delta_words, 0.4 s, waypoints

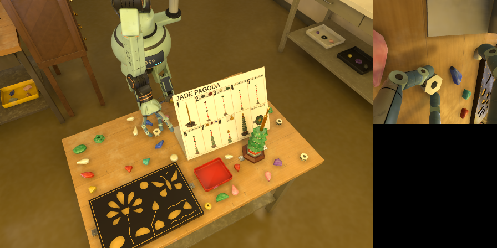R -136 1009 740, 35 78 -51, -18 -48 -86, 75, tips 0 -10 147, 66 38 147, -44 25 147. Base. Camera 1029, -1 79 61, 100 2 0

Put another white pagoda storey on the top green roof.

R right 0 close 8t500500500i499500500m511494501 B500500500
